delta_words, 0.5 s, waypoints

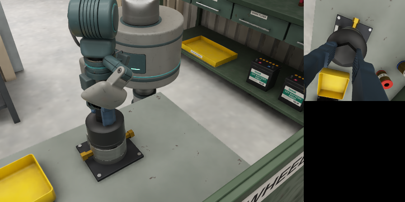R -102 423 462, 0 100 0, 62 0 -78, 38. Base. Camera 567, 1 62 78, 100 -1 0

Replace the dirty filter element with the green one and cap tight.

R right 7 up 1 away 19 tipaway 1 ccw 62 close 37 B500500500
